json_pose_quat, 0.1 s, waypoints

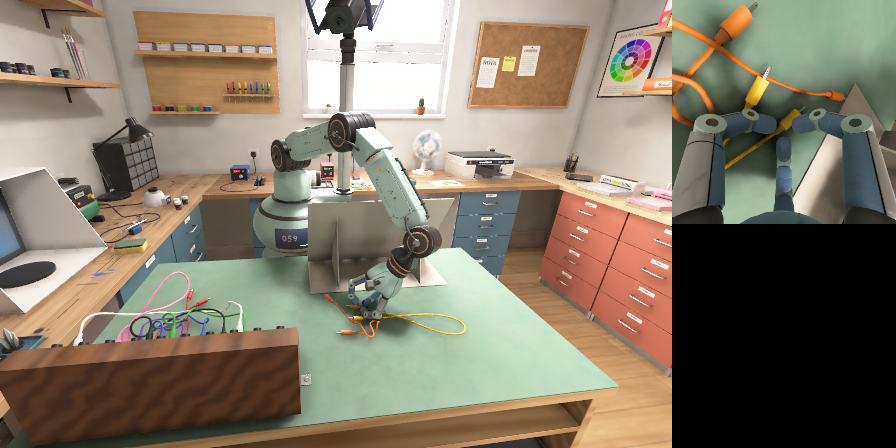R 486 170 829, -19 -53 -83, -95 -11 28, 20, tips 0 -18 132, 16 9 133, -16 9 132. Base. Camera 1140 12 1339, -92 13 -38, 13 99 1
{"arm": {"position": [0.486, 0.170, 0.829], "rotation": [0.273, 0.738, -0.609, 0.100], "gripper": 0.020, "thumb": [0.000, -0.018, 0.132], "index": [0.016, 0.009, 0.133], "middle": [-0.016, 0.009, 0.132]}, "base": [0.000, 0.000, 0.000]}

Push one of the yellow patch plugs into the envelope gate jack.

{"arm": {"position": [0.486, 0.171, 0.833], "rotation": [0.274, 0.741, -0.605, 0.100], "gripper": 0.022, "thumb": [0.000, -0.021, 0.134], "index": [0.016, 0.010, 0.133]}, "base": [0.000, 0.001, 0.000]}
